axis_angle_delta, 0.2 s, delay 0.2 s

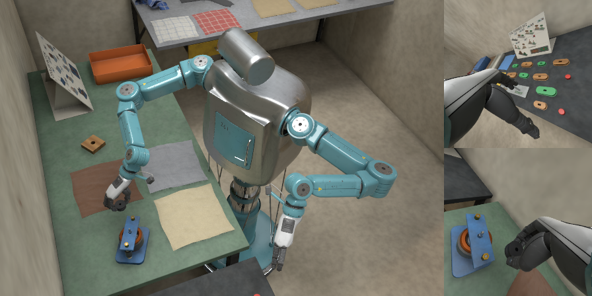R 575 -158 174, 0 0 -100, 98 -21 0, 31, tips 13 22 124, 19 68 125, 3 67 125. L 400 430 333, 0 0 -100, -88 -47 0, 96, tips 15 12 123, 21 -106 124, 4 -106 125. Base. Camera 1042 723 1512, -52 -44 -73, -67 74 3

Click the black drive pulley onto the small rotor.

right position: 2.2 6.4 -0.4; rotation: -0.01 -0.12 0.99 1.7; gripper: 1.6; thumb: 0.3 3.8 -1.4; index: 0.0 -2.5 -0.9; middle: 0.2 -1.1 -0.4
left position: 0.0 0.0 0.0
base: 0.0 0.0 0.0
